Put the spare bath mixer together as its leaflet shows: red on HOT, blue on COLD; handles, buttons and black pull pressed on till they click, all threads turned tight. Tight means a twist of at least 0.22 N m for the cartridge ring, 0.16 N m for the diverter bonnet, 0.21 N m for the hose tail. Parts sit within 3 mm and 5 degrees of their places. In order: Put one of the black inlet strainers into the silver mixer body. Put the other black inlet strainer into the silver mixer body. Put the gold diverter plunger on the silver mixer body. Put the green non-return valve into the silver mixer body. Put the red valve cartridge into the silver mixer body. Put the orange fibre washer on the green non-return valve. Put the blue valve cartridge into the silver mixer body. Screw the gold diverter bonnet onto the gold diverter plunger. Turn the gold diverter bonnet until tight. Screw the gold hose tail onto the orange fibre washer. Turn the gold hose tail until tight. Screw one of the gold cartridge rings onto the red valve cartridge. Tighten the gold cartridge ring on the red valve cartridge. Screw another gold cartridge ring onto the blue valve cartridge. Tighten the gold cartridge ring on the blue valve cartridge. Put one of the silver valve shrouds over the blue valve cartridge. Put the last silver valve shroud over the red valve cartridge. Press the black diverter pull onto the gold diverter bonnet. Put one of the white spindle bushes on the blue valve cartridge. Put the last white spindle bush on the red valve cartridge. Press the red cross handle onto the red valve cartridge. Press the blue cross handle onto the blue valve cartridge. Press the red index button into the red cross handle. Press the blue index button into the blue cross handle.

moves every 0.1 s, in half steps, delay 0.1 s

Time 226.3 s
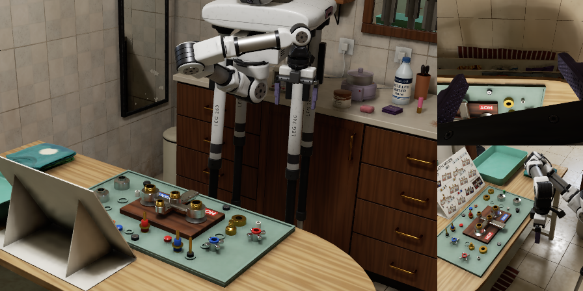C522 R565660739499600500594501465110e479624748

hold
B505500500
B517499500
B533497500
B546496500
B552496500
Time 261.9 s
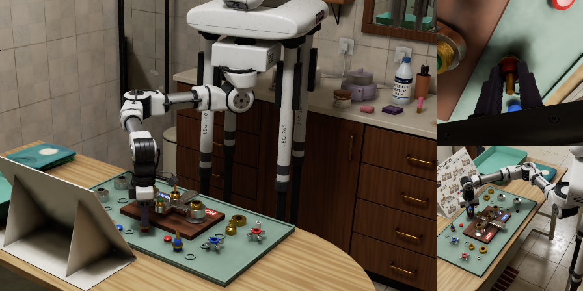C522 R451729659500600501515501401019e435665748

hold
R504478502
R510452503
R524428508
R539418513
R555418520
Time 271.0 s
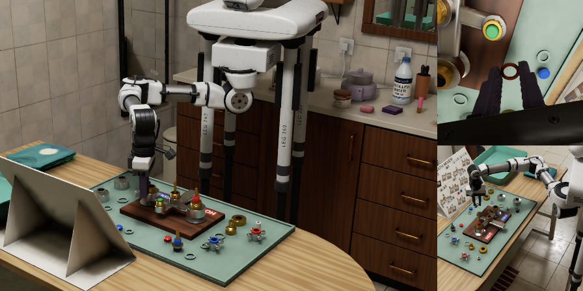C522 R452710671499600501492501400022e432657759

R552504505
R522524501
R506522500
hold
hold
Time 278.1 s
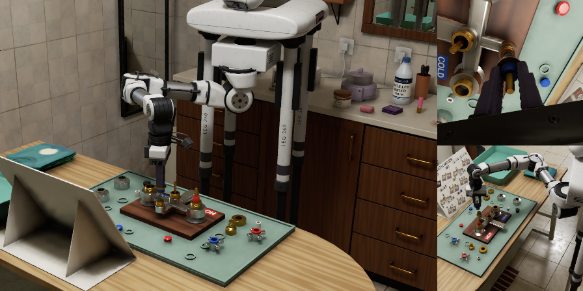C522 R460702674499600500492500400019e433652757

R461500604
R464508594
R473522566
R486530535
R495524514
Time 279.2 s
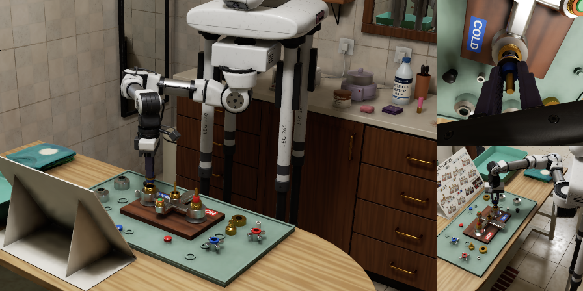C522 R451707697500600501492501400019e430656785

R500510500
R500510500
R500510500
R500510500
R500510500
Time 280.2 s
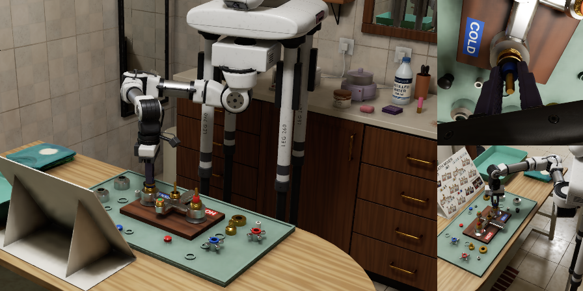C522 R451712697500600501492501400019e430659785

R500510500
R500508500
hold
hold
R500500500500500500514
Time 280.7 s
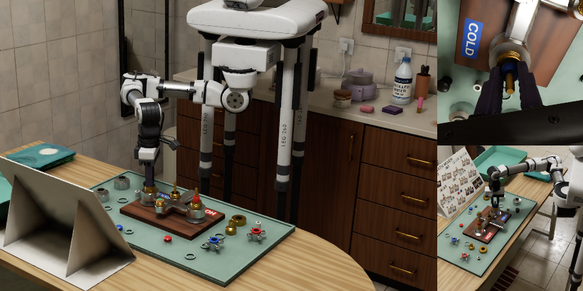C522 R451714697500600501492501400019e430660785

hold
hold
hold
hold
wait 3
R500480500
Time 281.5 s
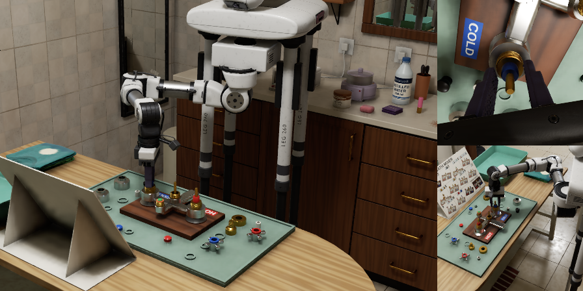C522 R451714697500600501492501400033e430660785

R500456500500500500523
R498430500500494500500
R490420499502488500500
R458448497500480500500
R426488495500474500500
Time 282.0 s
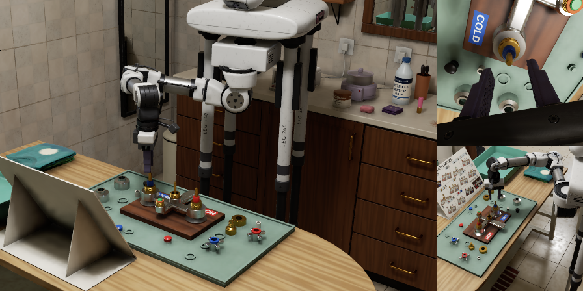C522 R447698696499600501500501400055e430652784

R408518494500472500500
R404532494500472502500
R404538494500472502500
R404538494500472502500
R404538494500472502500
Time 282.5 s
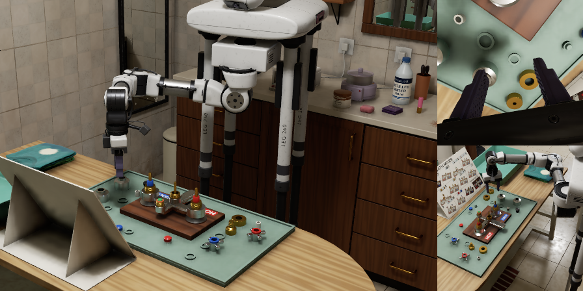C522 R425705695500600501524501403056e430657785

R404538492498472502500
R404538492498472504500
R404538494500474504500
R410542494500474502500
R420544495500476502500
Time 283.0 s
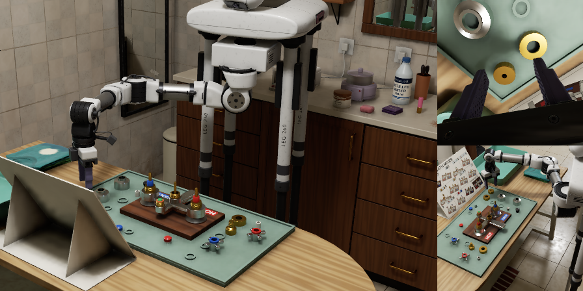C522 R397717693500600501550501413056e429662778

R446542496500482502500
R472536498
R488522499498498502500
hold
R500502500500500502500
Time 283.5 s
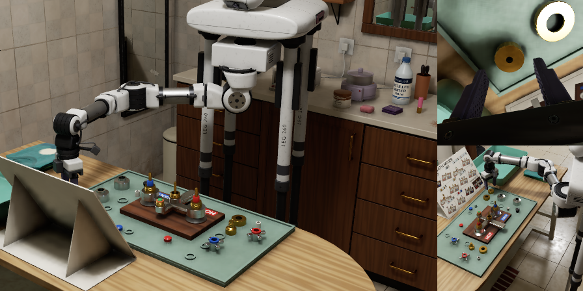C522 R390724693500600500557500418056e430666774

hold
R500500500500502500500
R500504500500514500500
R502510500500530498500
R502516502500546496500
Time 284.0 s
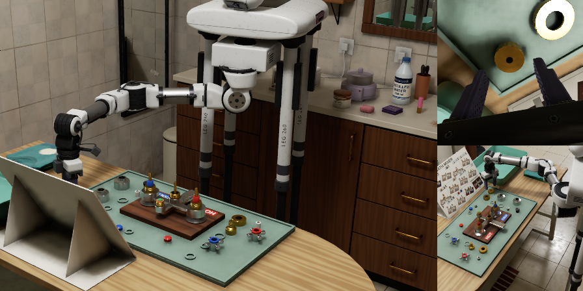C522 R390725693499600501548501412056e430666774

R502520502500554496500
R502526502500542498500
R502528500500524498500
R502526500500510500500
R500520500500502500471
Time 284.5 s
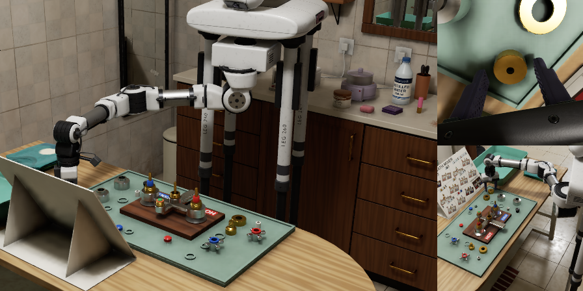C522 R391732693501600501518501402056e430670774

R500512500500500500500
hold
hold
hold
hold
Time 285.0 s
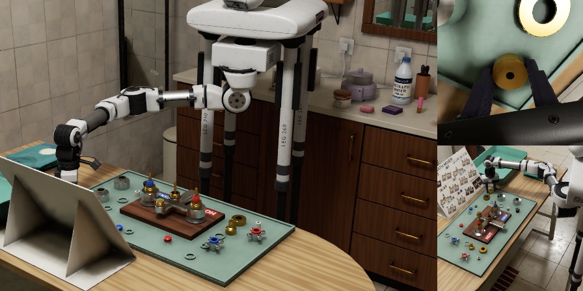C522 R391733693501600501518501402039e430670774

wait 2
R508478501500494500500e498496500
R520456499500484500500
R548444495500470502500
R577444493502456500500
R593446492502448500500
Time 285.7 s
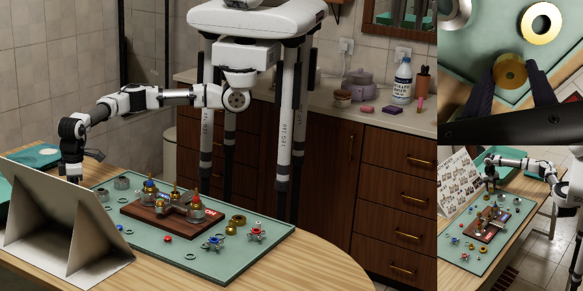C522 R396726693500600501530501405039e430668777

R599450493502444500500
R601452493502444500500
R603452491502446500500
R601450491500446500500
R601450493500444498500
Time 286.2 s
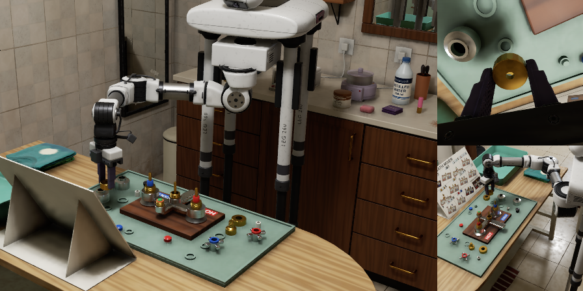C522 R421712691498600502572502430039e429660780

R601452491502444500500
R605456489502444500500e502488474
R607466489500446500500e502494470
R607480491500446500500e502494468
R607490491500446500500
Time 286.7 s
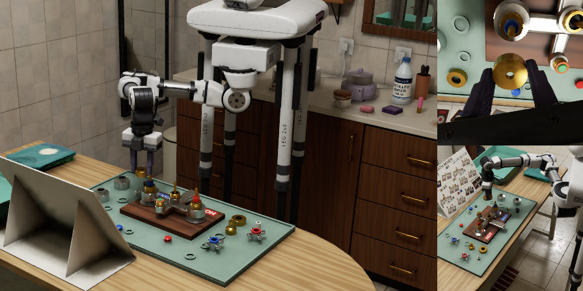C522 R451699688497600501598503480039e430655773

R601500491500450498500
R575514493500466498500
R544524497500482500500
R518518499
hold
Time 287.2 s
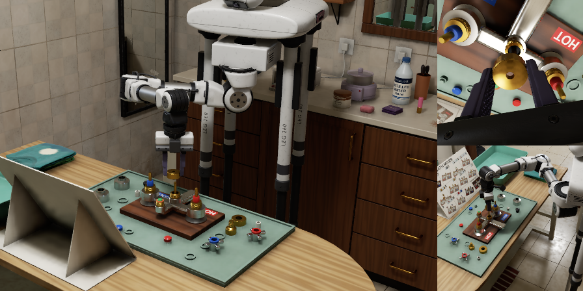C522 R470701686497600500599503511039e431656766

R500500500
hold
R500504500
R500518500500500498500
R500532500
R500532500
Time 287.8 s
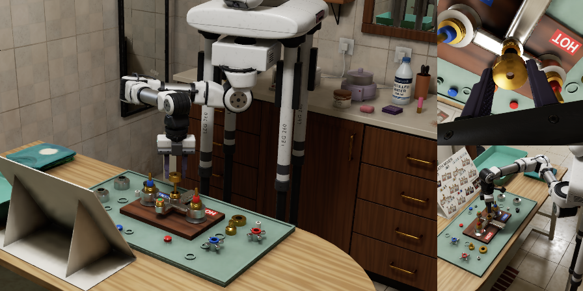C522 R471704686498600500599503512039e431658766

R500524500
R500520500502500498500
R500520500
R500520500
R500520500
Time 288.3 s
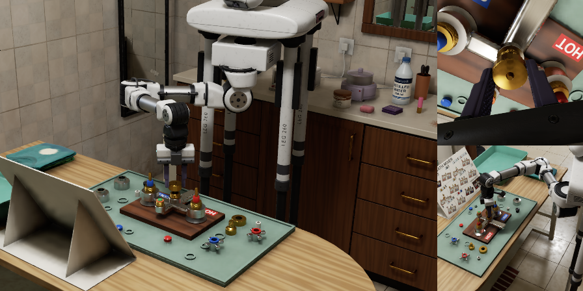C522 R471711686499600501599501512039e431662766

R500520500
R500518500
R500510500
hold
hold
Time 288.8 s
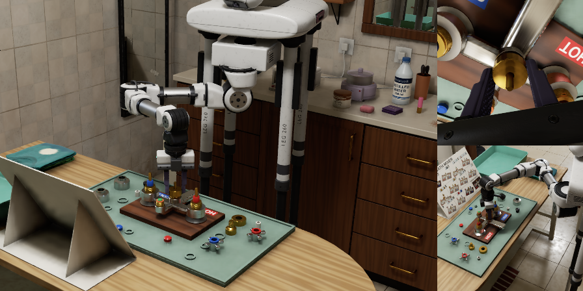C522 R471715686499600501599501512039e430663766

R498504500500544500500
R498504500500588500500
R500504500500606500500
R500504500500608500500e500502500
R500504500500608500500
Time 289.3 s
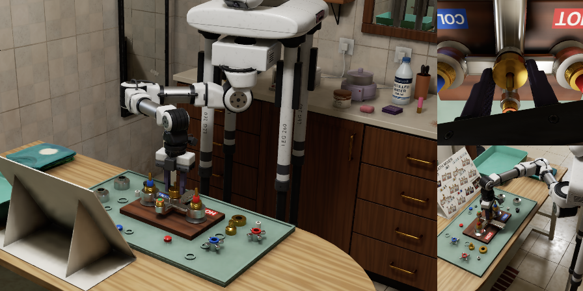C522 R471715686499600501583501445039e430662766

R500504500500608500500
R500504500500608500500
R500504500500608500500e500502500
R500504500500608500500
R500504500500608500500
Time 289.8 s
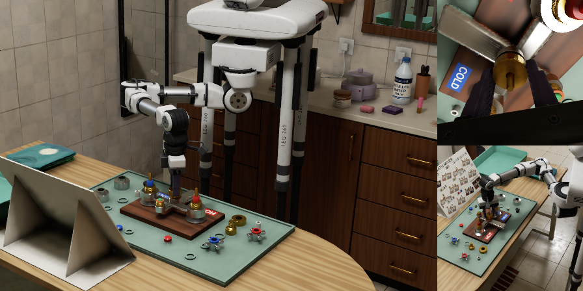C522 R471715686499600501500501400039e431662767

R500504500500608500500
R500504500500608500500
R500504500500608500500
R500504500500610500500e500502500
R500504500500610500500
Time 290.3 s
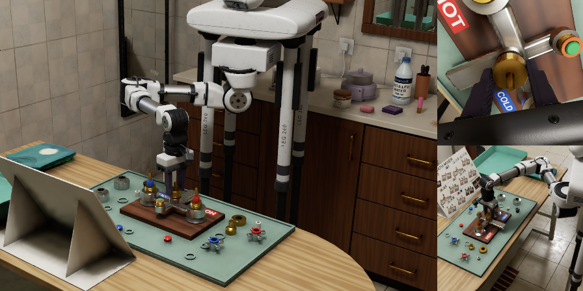C522 R471715686499600501416500446039e431660767

R500504500500608500500
R500504500500608500500
R500504500500608500500
R498504500500608500500
R498504500500608500500e500498502
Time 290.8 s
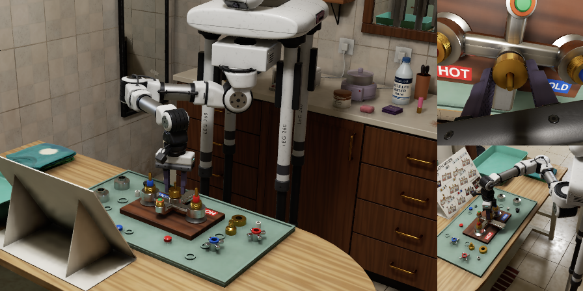C522 R471715686499600501409499541039e431657767

R498504500500608500500
R500504500500608500500
R498504500500608500500
R498504500500608500500e500496502
R498504500500610500500
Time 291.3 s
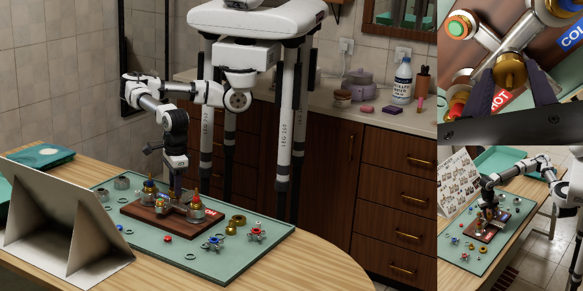C522 R471715686499600501484499599039e431655767

R498504500500610500500
R498504500500608500500
R498504500500600500500
R498504500500564500500
R498504500500524500500
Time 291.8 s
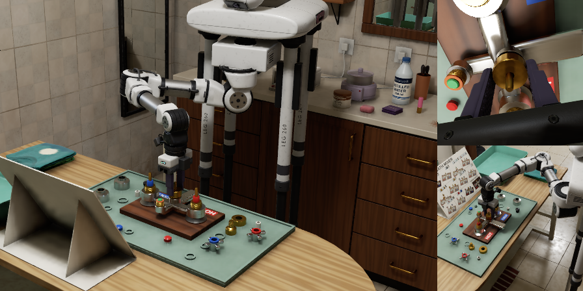C522 R471715686499600501563500578039e431653767

hold
R498504500500502500500
hold
R500500500500500500500
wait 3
R500500500500500500510
R500500500500500500508
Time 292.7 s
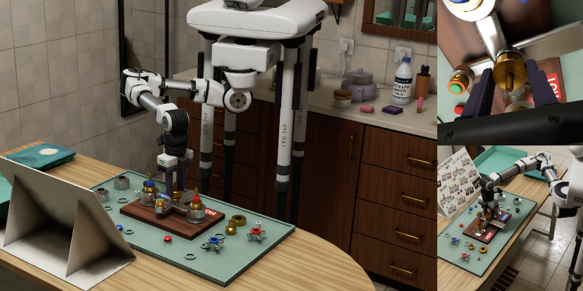C522 R471715686499600501566500575039e431652767

hold
hold
R500500500500496500500
R500502500500464500500
R500504500500422500500
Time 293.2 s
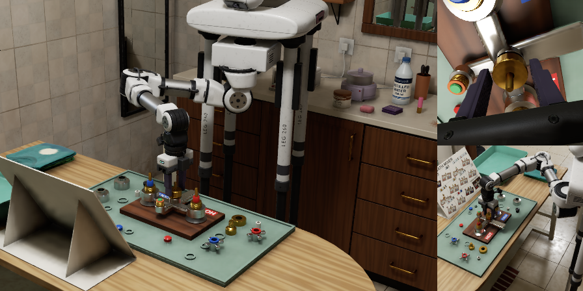C522 R471715686499600501565500576047e431652767

R500502502500396500500
R500500500500390500500
R500500500500390500500
R500500500500390500500
R500500500500388500500
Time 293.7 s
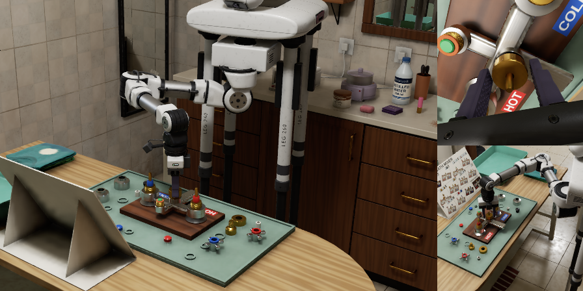C522 R471716686500600501483499598047e431655767

R500500500500388500500
R500502500498390500500
R500500500498390500500e498516504
R500500500500390500500
R500500500500390500500
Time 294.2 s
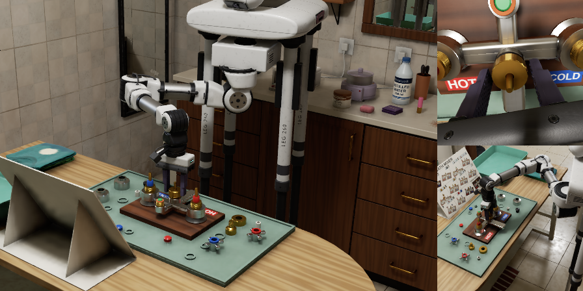C522 R471716686500600500407500536047e431658768

R500500500500390500500
R500500500500388500500
R500500500500388500500
R500500500500390500500
R500500500500390500500
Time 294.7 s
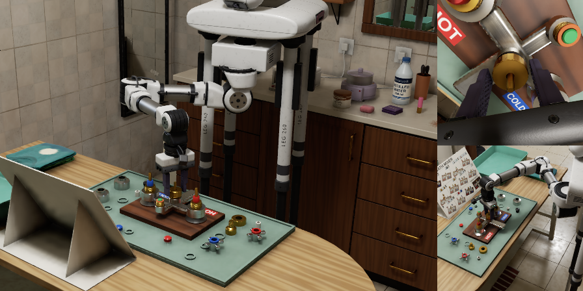C522 R471716686500600501421500438047e431660767

R500500500498390500500
R498500500498390500500
R498500500500390500500
R500500500500390500500
R502500500500390500500
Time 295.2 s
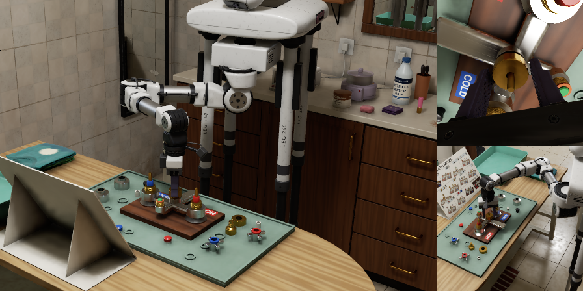C522 R471716686499600501522501402047e430661767

R500500500500388500500e500510498
R500500500500388500500
R500500500500390500500
R500500500500390502500
R500500500500390500500
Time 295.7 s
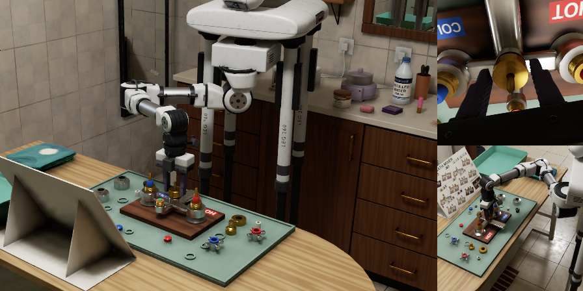C522 R471716686500600501591501459047e430663767

R500502500500392500500
R500500500500426500500
R500500500500470500500
hold
R500500500500500500480
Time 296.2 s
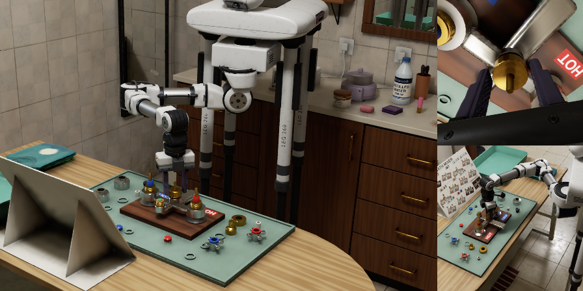C522 R471716686499600501595500532047e430664767

hold
hold
hold
hold
hold
R500500500500504500500
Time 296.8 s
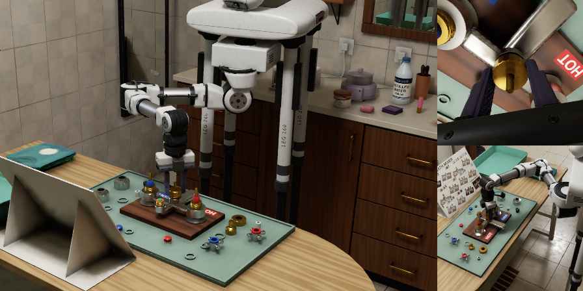C522 R471716686499600501595500532039e430663767

R500500500500538500500
R500500500500580500500e500500500
R500502500500604500500
R500502500500610500500
R500502500500610500500
